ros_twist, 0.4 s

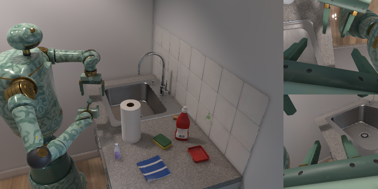R 344 -59 148, 18 95 -25, 98 -18 0, 52. L 356 -41 233, -2 0 -100, -98 20 2, 110. Base. Camera 435 -1213 909, 15 84 -51, 98 -18 0

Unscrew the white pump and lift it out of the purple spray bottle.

right_twist: {linear: {x: 0.000, y: 0.000, z: 0.000}, angular: {x: 0.00, y: 0.00, z: 0.00}}
right_gripper: {position: 0.052}
left_twist: {linear: {x: 0.000, y: 0.001, z: 0.000}, angular: {x: 0.00, y: 0.00, z: 0.00}}
left_gripper: {position: 0.110}
cmd_vel: {linear: {x: 0.008, y: -0.060}, angular: {z: 0.035}}
